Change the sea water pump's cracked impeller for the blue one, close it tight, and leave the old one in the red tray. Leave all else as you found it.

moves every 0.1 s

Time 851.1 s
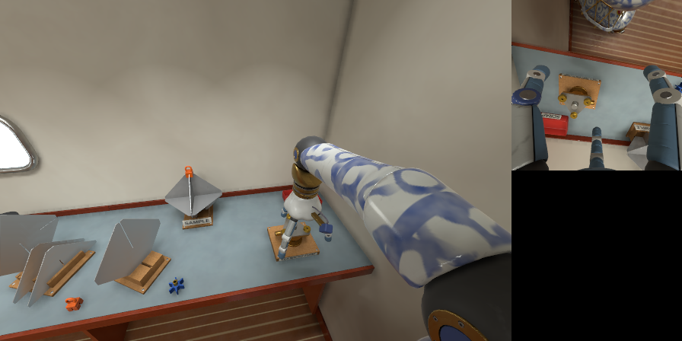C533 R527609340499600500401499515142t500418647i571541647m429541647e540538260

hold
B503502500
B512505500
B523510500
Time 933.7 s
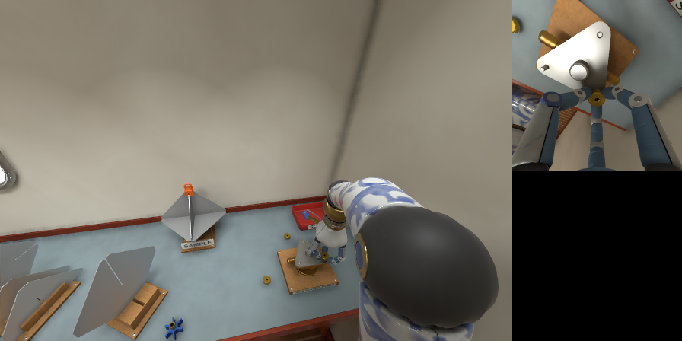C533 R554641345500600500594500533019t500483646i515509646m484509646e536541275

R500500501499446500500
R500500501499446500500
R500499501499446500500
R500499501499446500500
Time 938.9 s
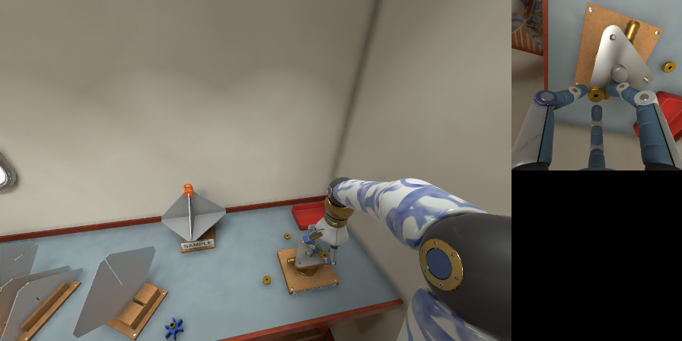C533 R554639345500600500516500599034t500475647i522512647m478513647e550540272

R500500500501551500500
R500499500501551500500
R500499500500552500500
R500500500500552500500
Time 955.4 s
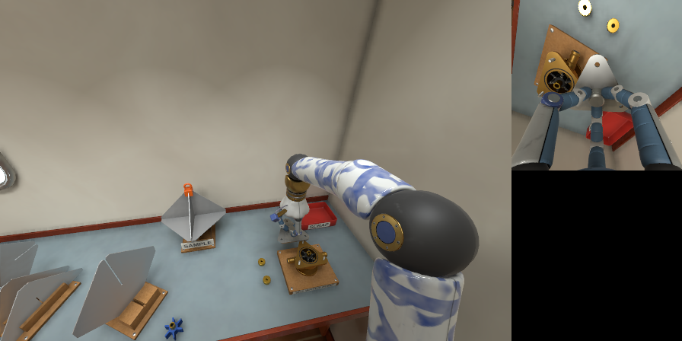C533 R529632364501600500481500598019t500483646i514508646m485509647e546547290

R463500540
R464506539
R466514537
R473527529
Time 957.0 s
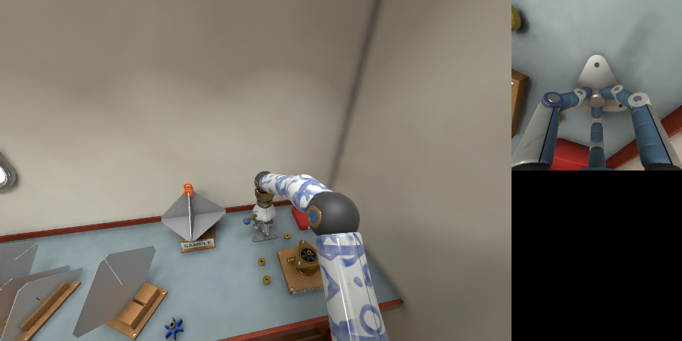C533 R507661388500600500480500598019t500483646i515509646m485509647e536570317

R500501500500498500500t500499500i501500500m499500500
R501500500t500498500i501500500m499501500
R501495500500501500500t500498500i502501500m498501500
R500490500500502500500t500498500i502501500m498501500
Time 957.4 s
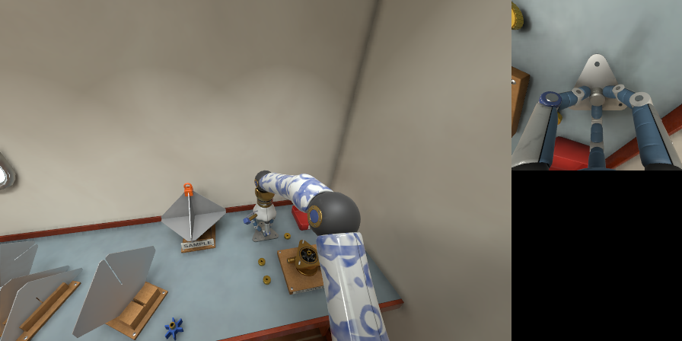C533 R507660387500600500480500598023t500481646i517510647m483510647e536570317

R500485500t500497500i503502500m497502500
R500482500500501500500
R500475500
R500467499t500499500m499500500
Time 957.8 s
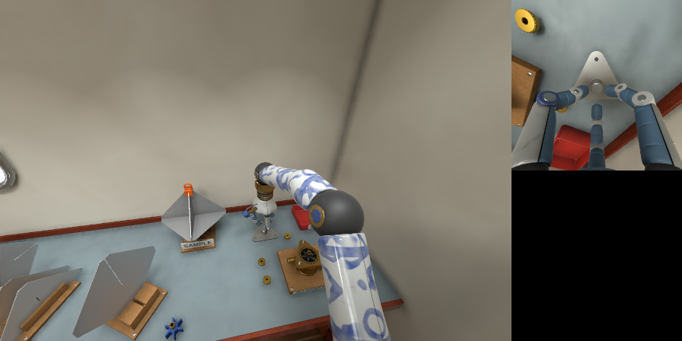C533 R507650387500600500481500598030t500478646i520511647m480512647e536567315

R504457496
R510454490
R520462479
R529475469
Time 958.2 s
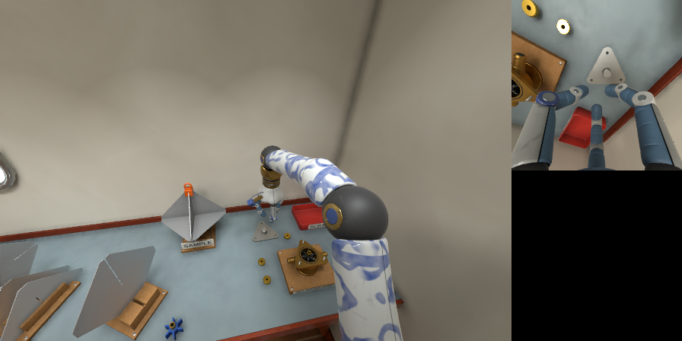C533 R513633381500600501481499598030t500477646i520511647m480511647e539559307

R534487463
R536496460
R536500460
R536500461
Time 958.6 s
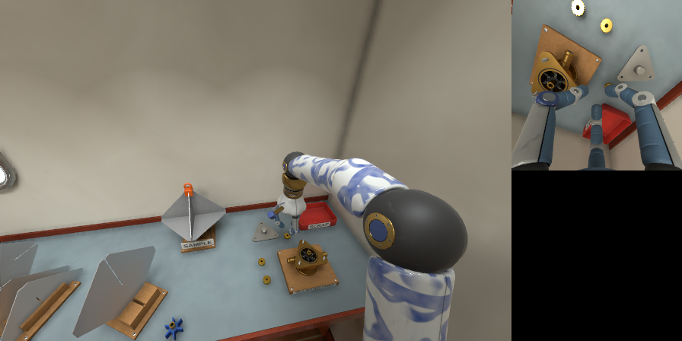C533 R529631364500600501481499598030t500477646i520511647m480511647e545547289

R532500464
R528502468499501500500
R524505473
R520508479499500500500
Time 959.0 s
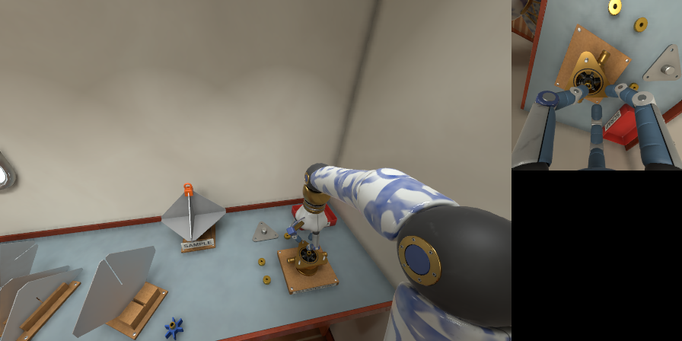C533 R541632351500600501482499598030t500477646i520511647m480511647e546541276

R512512488
R504514496
R500509500
R499503500
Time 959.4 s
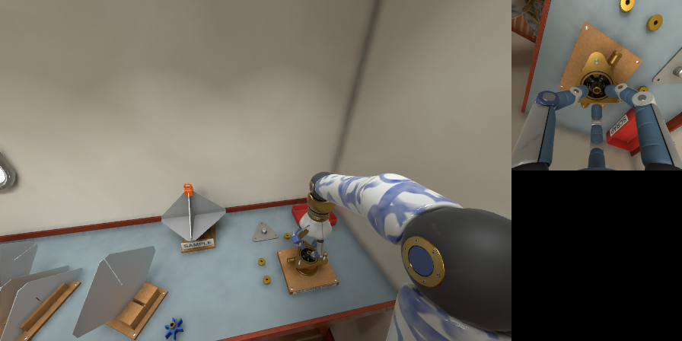C533 R542637349500600500481500598030t500477646i520511647m480511647e547541275

hold
R500500500
R500501500t500503500i497498500m503498500
R501506500t500505500i495497500m505497500
R501511501m505497500
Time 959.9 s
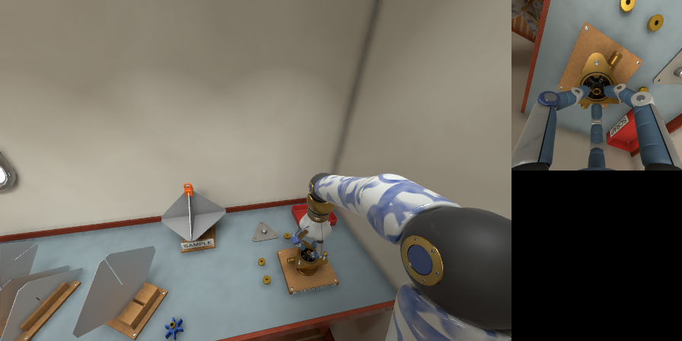C533 R543638349500600500481500598025t500480647i518510647m482510647e547541275

R500512501t500505500i495497500m505497500
R500509500t500505500i495497500m505497500
R500506499t500505500i495497499m505497499
R500504499t500505500i495497499m506497499
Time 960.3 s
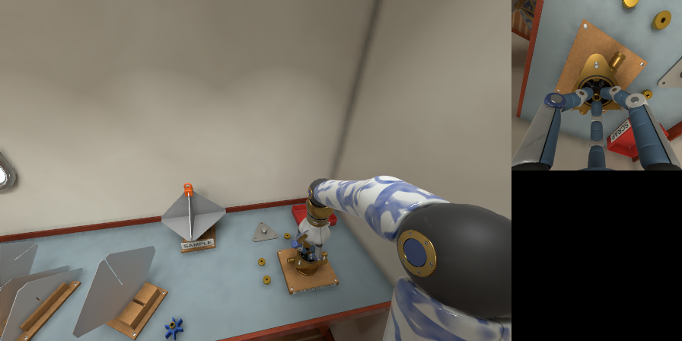C533 R543642349500600500482500598012t500486647i512507647m488507647e547542277

Rt500501500i499499500m501499500
Rt500503498i495497497m505497497
Rt500506497i491495495m509495495
Rt500507496i490494494m510494494
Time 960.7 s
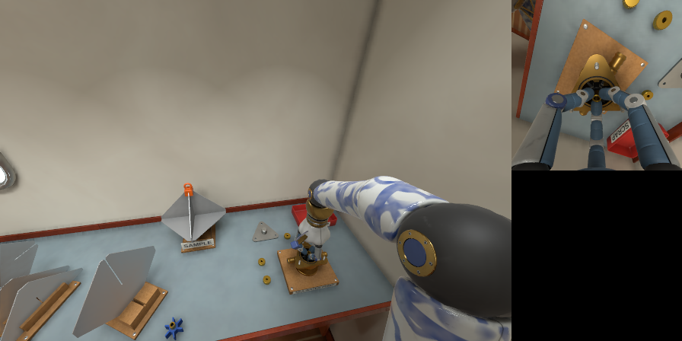C533 R543643349500600500482500598010t500487646i511506646m489506647e548542277

hold
Ri491495495m509495495
R500497500
R500493500
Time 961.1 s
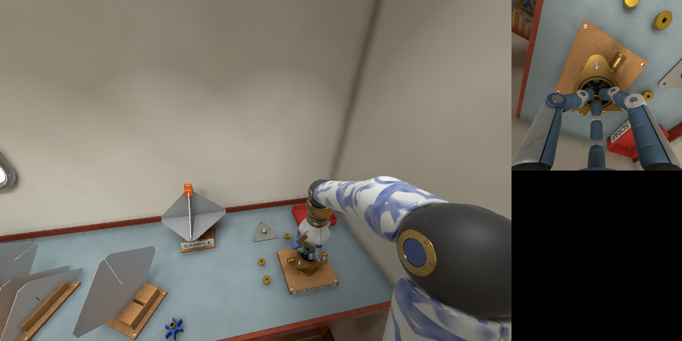C533 R543642349500600500482500598009t500487646i510506646m489506646e547542277

R500488501
R500485500
R500484500
R500483500
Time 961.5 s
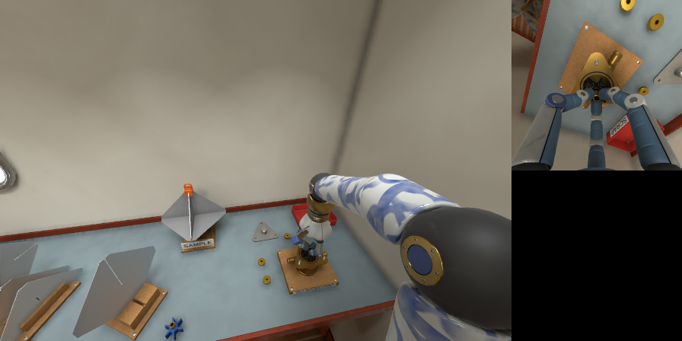C533 R543637349500600500481500598009t500487646i510506646m490506646e547541275

R500483501
R500485500
hold
R501498500
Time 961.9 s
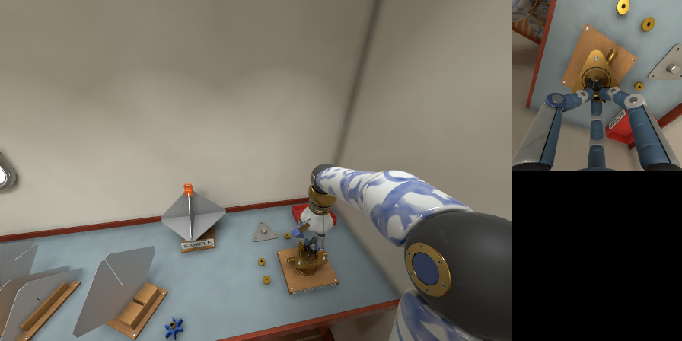C533 R542631349500600500481500598008t500488646i510506646m490506646e546540273

hold
hold
R503497511
R505494524500501500500
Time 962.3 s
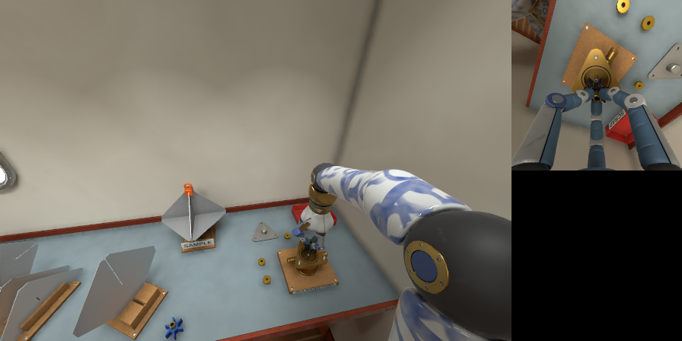C533 R543630351500600500481500598008t500488646i510506646m490506646e547541275

R507495533e512510527
R509497535500501500500
R509500533500502500500
R507502530501502500500
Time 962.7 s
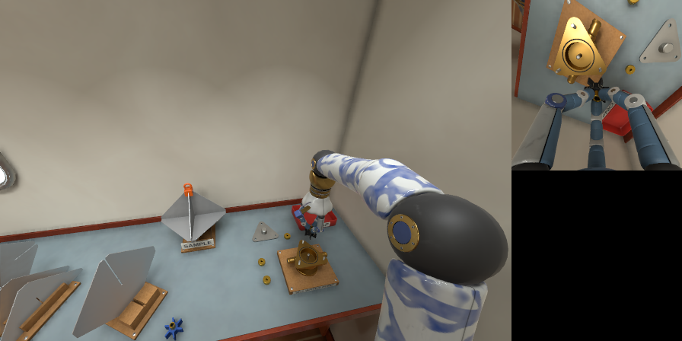C533 R546629364500600499483501599008t500488646i510506646m490506646e551546287

R509505537501502500500
R511508546
R511513550501502500500
R511516549501502499500
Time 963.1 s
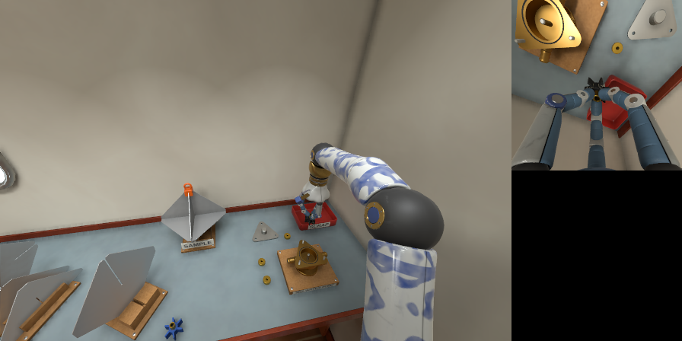C533 R551632384499600499486501599008t500488646i510506646m490505646e554558304

R511518546501502499500
R510518541
R507516530501501500500
R504513519
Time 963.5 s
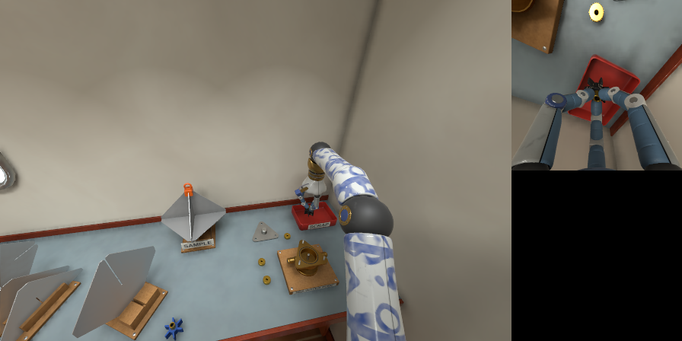C533 R555640401500600499489501599008t500488646i510506646m490505646e554576320

R503512512
R502512509
R501508505501501499500i492494495m509496495
hold
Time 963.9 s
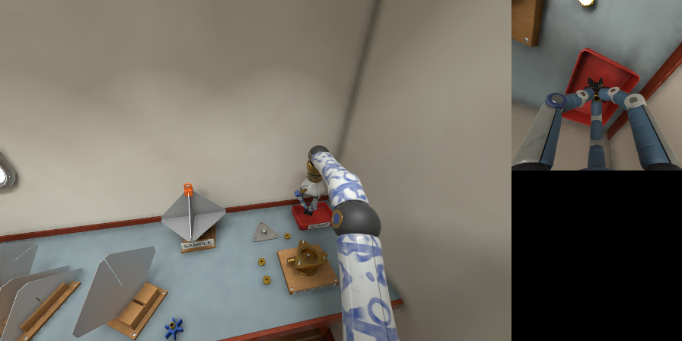C533 R556645405500600500489500599008t500488646i510506646m490505646e554582324

R500499499501500500500
hold
hold
R500511500
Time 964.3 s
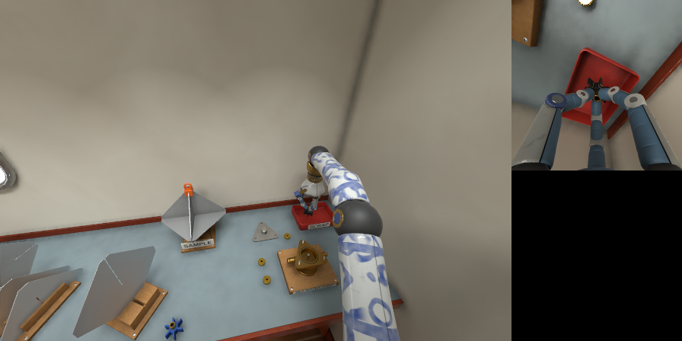C533 R556645405500600500489500599008t500488646i511505646m490506646e554581323

R500522500
R500523500
R500519500
R500514500
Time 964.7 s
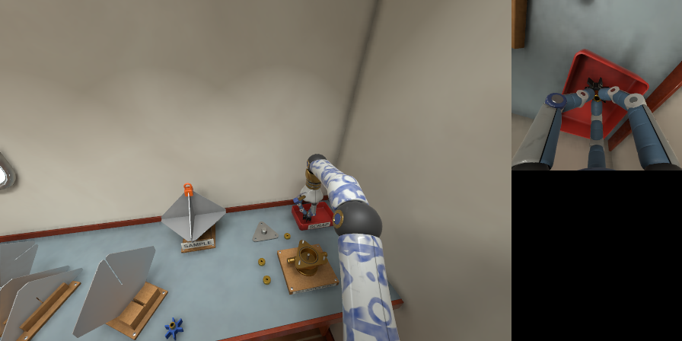C533 R556654405500600500489500599008t500488646i511505646m490506646e555583324

R500509500
R500504499
hold
hold
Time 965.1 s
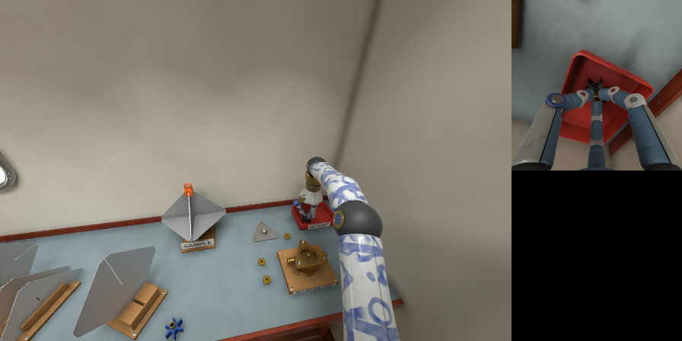C533 R556656405500600501490499599008t500488645i510505646m490506646e555583324

R500502500499499500500t500504498i494496497m506497497
R500502500499498500500t500502499i498499499m502499499
Rt500499500i501500500m499500500
R500502499500499500500t500499500i501501500m499501500
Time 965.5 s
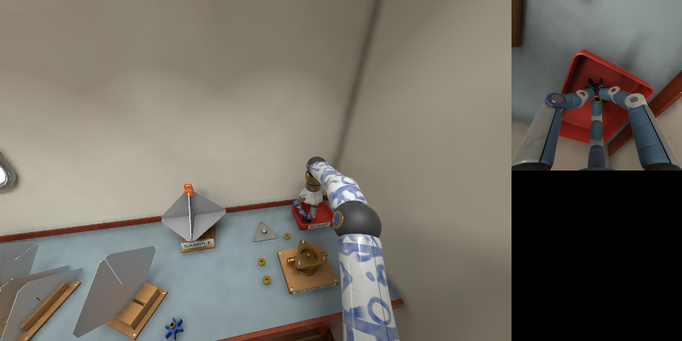C533 R556656405500600500488500599009t500488645i511506646m490506646e555583325

Rt500498500i502501500m498501500
R500500500t500497500i502501500m498501500
R500495500500501500500t500494500i506503500m494504500
R499490500500502500500t500493501i509505501m492505501
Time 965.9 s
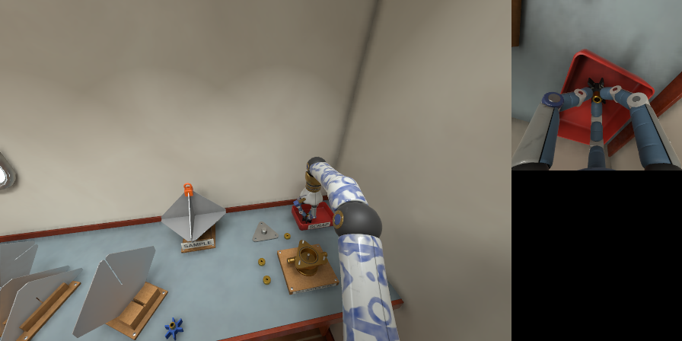C533 R556656405500600500488500599016t500483646i514507646m487508646e555583324

R499485500500502500500t500494501i506504501
R499483499
R491482492500498500500
R481483483500495500500t500499500
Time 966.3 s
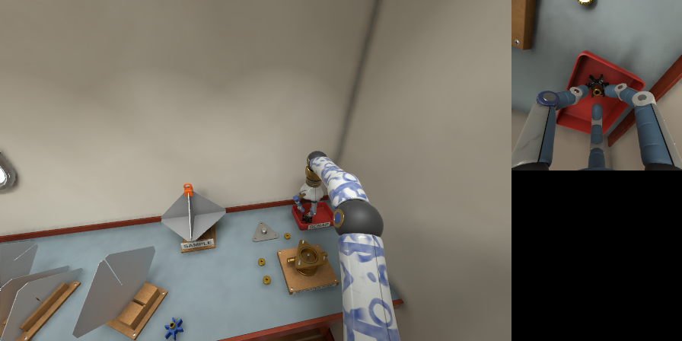C533 R554649403500600500488500599029t500478647i520511646m480511647e554579322

R472488475500492500500
R466494469500490500500
R462498465499489501500e494469476
R460499464499488501500e494474477
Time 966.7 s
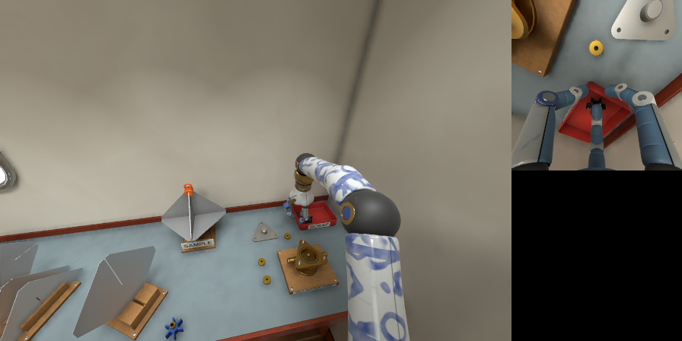C533 R540646391500600501474499597030t500477646i520511647m480512647e551565312

R459500463499488500500
R458499463499488500500
R458499464499488501500
R459500464499488501500
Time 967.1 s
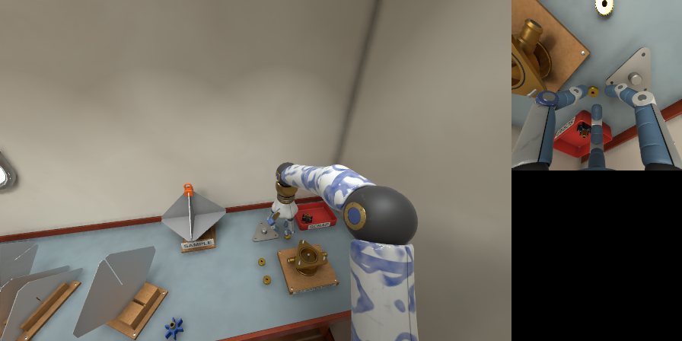C533 R524646377501600501459500591030t500477646i520511647m480512647e546555302

R458500463499488501500
R459499464499488500500
R459499464500488500500
R459500464500489501500
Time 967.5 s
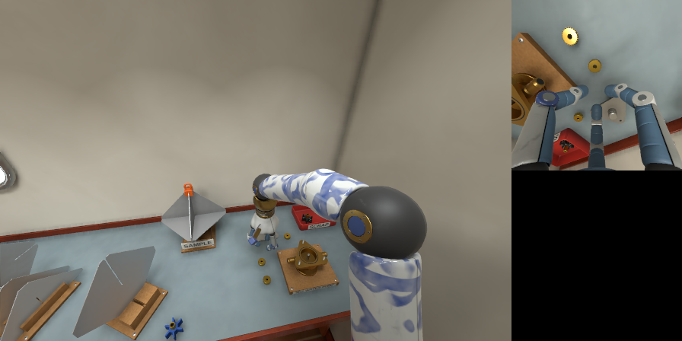C533 R504646358501600501441500581030t500477646i520511647m480512647e540549294

R459500464499489501500
R459499464499488500500
R458499464499488500500
R459500464499488501500
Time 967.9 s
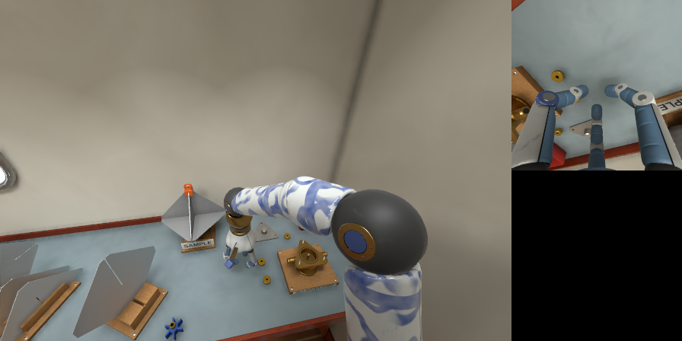C533 R485646342501600501428500569030t500477646i520511647m480512647e534546289

R459500465499488501500
R459500464500488500500
R459500464500488500500
R459500464499488501500
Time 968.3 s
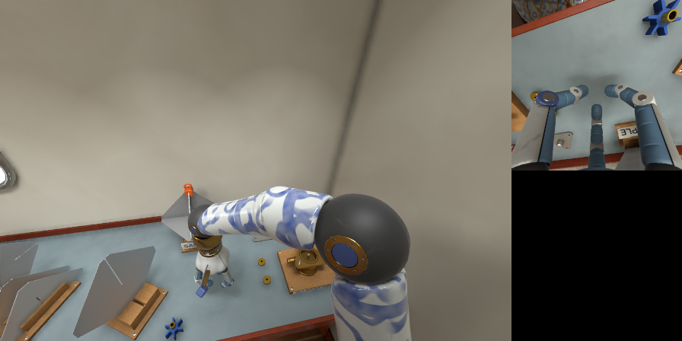C533 R467646326501600501416500555030t500477646i520511647m480512647e527546286

R459500464499488501500
R459500465500489500500
R464500469500490500500
R469501472500491501500
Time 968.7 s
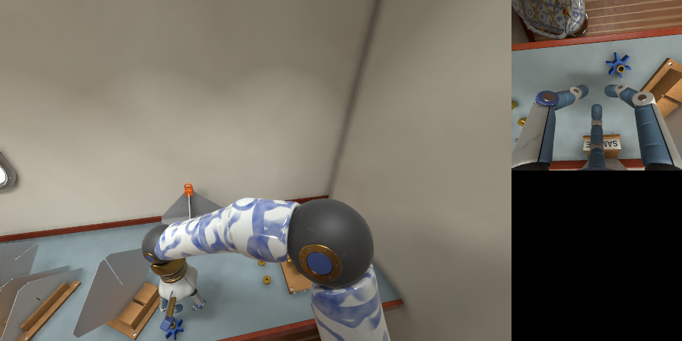C533 R450646311501600500408501540030t500477646i520511647m480512647e519548287

R473504476500492501500
R477508480499493501500e486509508
R487512489499494500500
R497514497500496500500
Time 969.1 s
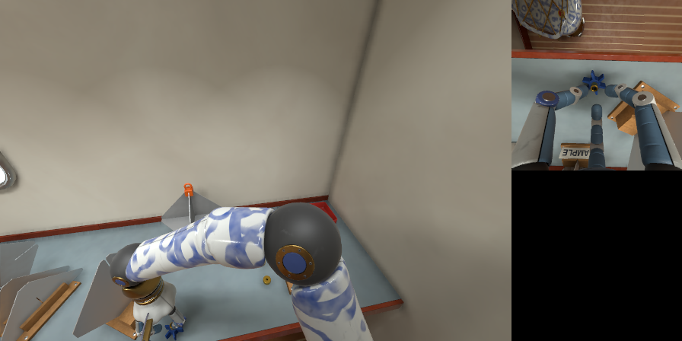C533 R441649303500600500405500530030t500477646i520511647m480512647e513552289

R500509500500498501500
hold
R501500500
hold
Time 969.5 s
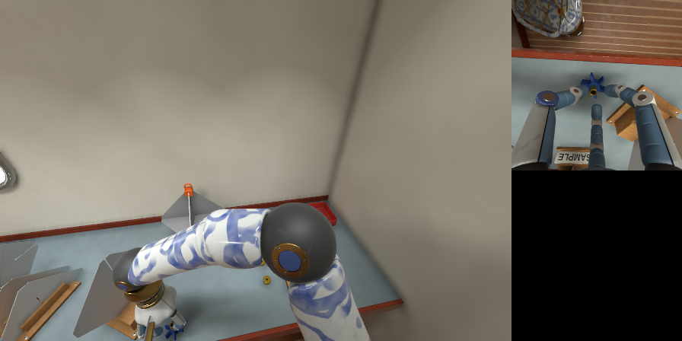C533 R441652302500600500404500528030t500477646i520511647m480512647e512553290

hold
R503500502
R505499504
R504499503
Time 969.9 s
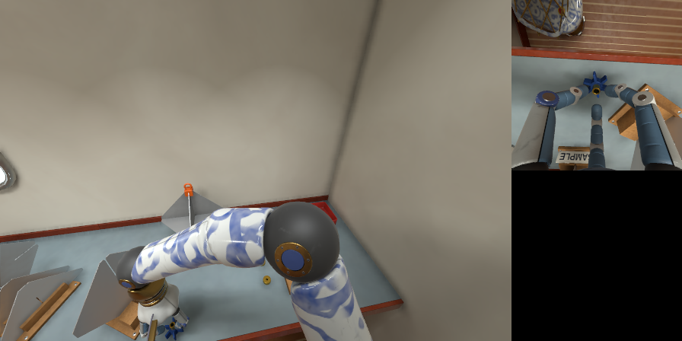C533 R442652303500600500404500528030t500477646i520511647m480512647e513552290

hold
hold
R500506500t500503500i498499500m503498500
R500512500t500505500i496498500m505497500
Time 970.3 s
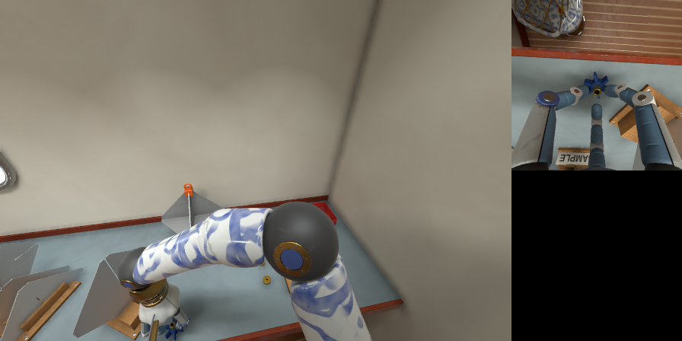C533 R442653304500600500404500528029t500478646i519511647m481511647e513552290

R500512500
R500509500t500505500i496498500m505497500
R500507500t500505500i496497500m505497500
R500504500t500505500i496497500m505497500
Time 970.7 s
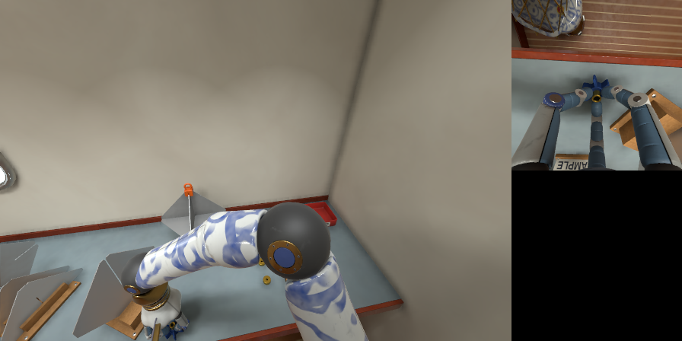C533 R442657304500600500404500528015t500485647i514508647m487507647e511554291

Rt500505500i496497500m505497500
Rt500499500i495498500m505497500
R500501500i500500499m505497500
Rt500504498i497498498m503498498
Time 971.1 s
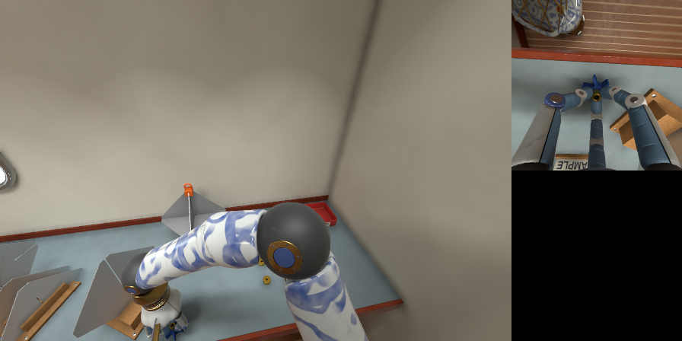C533 R442658304500600500404500528012t500484647i513507647m491505648e511554291

Rt500508497i492496496m507496495
Rt500508497i491496496m507496495
Rm507496496
R500500500
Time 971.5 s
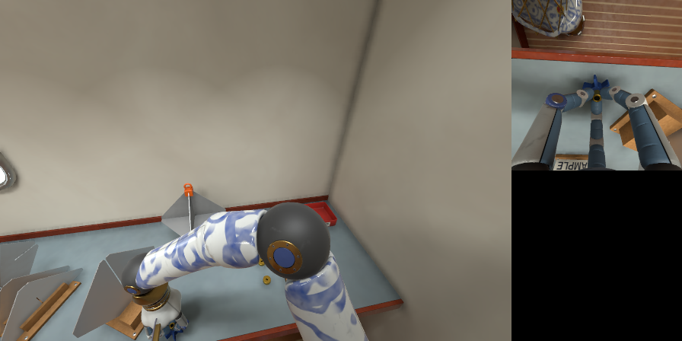C533 R442658304500600500404500528009t500487646i512507647m491505646e511554291

R500497500
R500493500
R500488500t500504499i494496498m505498498
R500485500i494496497m505499498
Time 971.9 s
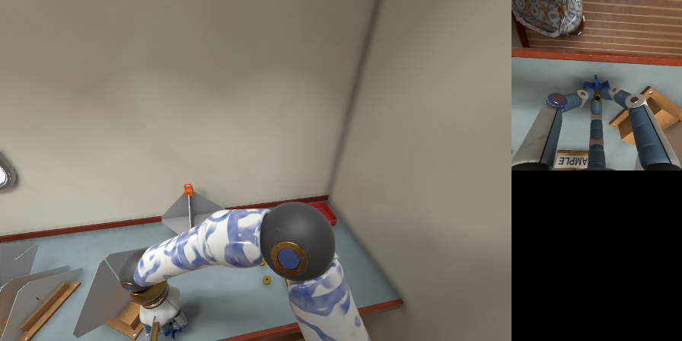C533 R442654304500600500404500528009t500487647i512507647m491505647e512553290

R500484500
R500484500m506498497
R500490500
hold
